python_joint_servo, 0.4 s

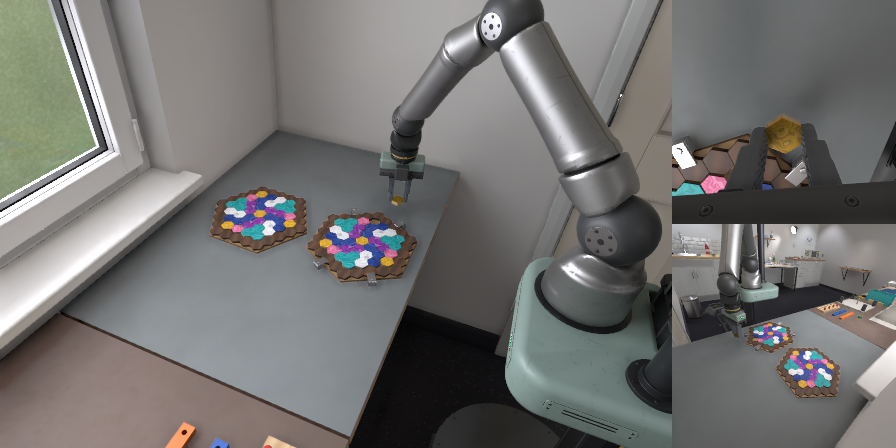R joints 29 43 -6 103 7 34 35, 470 -289 56, 0 0 -100, -96 -27 0, 28. Torso joints 530. Base. Camera 241 709 748, 30 -73 -62, -92 -40 3
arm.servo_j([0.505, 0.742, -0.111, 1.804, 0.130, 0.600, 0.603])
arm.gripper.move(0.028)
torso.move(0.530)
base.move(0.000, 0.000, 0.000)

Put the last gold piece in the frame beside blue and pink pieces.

arm.servo_j([0.258, 0.756, -0.267, 1.827, 0.336, 0.600, 1.195])
arm.gripper.move(0.019)
